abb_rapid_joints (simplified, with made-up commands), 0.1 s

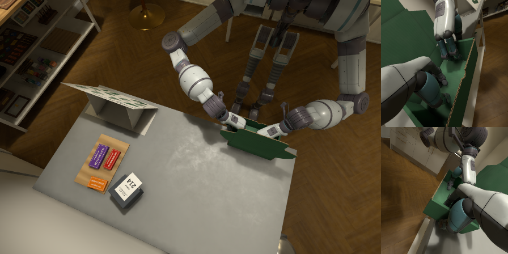R joints 79 46 -64 105 92 -63 -42, 637 -78 883, 1 5 -100, 2 100 5, 22, tips 22 38 152, 30 80 154, 6 81 154. L joints 55 35 -38 116 47 -77 5, 645 69 873, 0 0 -100, -70 71 0, 25, tips 21 -35 152, 29 -78 154, 6 -82 154. Torso joints 466. Base. Camera 1076 -120 1893, -34 -18 -93, -36 93 -5
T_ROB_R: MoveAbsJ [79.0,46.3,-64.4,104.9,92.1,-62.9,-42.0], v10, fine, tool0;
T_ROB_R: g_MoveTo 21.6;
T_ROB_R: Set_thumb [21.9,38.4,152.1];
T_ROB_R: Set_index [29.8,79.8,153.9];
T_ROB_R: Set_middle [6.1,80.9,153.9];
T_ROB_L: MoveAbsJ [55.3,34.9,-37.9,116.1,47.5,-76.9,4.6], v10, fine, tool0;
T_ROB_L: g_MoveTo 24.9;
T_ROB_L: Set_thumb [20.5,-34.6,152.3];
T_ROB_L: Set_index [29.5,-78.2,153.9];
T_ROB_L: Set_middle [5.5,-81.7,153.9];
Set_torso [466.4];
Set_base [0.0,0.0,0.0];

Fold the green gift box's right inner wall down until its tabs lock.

T_ROB_R: MoveAbsJ [78.9,46.1,-64.6,104.4,92.1,-62.9,-42.5], v50, fine, tool0;
T_ROB_R: g_MoveTo 5.9;
T_ROB_R: Set_thumb [23.0,47.6,148.9];
T_ROB_R: Set_index [30.1,71.5,151.8];
T_ROB_R: Set_middle [6.0,77.5,152.6];
T_ROB_L: MoveAbsJ [54.9,34.8,-38.1,115.6,47.0,-76.2,4.2], v60, fine, tool0;
T_ROB_L: g_MoveTo 25.4;
T_ROB_L: Set_thumb [21.6,-36.2,152.4];
T_ROB_L: Set_index [29.5,-81.1,154.8];
T_ROB_L: Set_middle [5.5,-81.8,153.9];
Set_torso [465.5];
